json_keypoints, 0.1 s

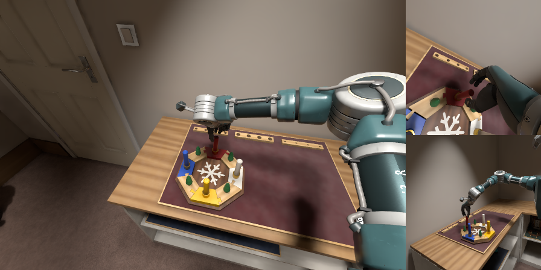R 603 -23 156, 1 -3 -100, 91 -42 2, 38, tips 15 21 125, 24 73 126, 6 74 126, -10 41 60, -22 40 54. Base. Camera 137 2 608, 72 4 -70, 5 -100 0
{"arm": {"points": [602.0, -19.7, 276.2, 577.1, -10.7, 155.6, 629.8, -34.9, 156.9], "thumb": [14.7, 20.8, 124.6], "index": [23.6, 73.4, 125.7], "middle": [6.5, 74.4, 125.6], "ring": [-10.4, 41.4, 60.1], "little": [-21.9, 40.2, 54.4]}, "base": [0.0, 0.0, 0.000]}

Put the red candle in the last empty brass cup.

{"arm": {"points": [596.0, -1.2, 311.8, 569.2, 9.7, 191.3, 625.4, -16.1, 192.3], "thumb": [14.8, 18.5, 124.6], "index": [23.6, 75.4, 125.6], "middle": [6.4, 75.3, 125.6], "ring": [-10.4, 42.4, 64.1], "little": [-21.9, 40.2, 57.4]}, "base": [0.0, 0.1, 0.000]}
